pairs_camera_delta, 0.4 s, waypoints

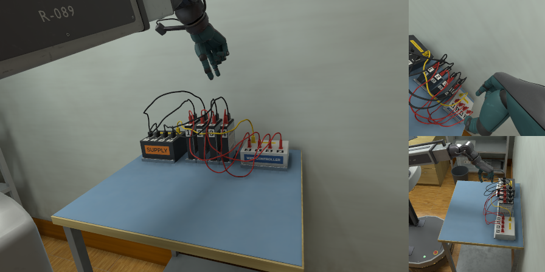R 29 -184 712, 30 92 24, 35 -34 87, 28, tips 15 15 122, 15 80 123, 6 37 87, -8 31 78, -18 32 70. Base. Camera 386, -9 -95 -31

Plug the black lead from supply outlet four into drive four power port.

position x=-5 y=+1 z=-7 rotation rx=-0.4 ry=+0.0 rz=+0.2 grip=+1 thumb thumb_x=+0 thumb_y=+0 thumb_z=+0 index index_x=+0 index_y=+0 index_z=+0 ring ring_x=+0 ring_y=+0 ring_z=+0 little little_x=+0 little_y=+1 little_z=+1 | base forward=+0 left=+0 turn_left=+0.0
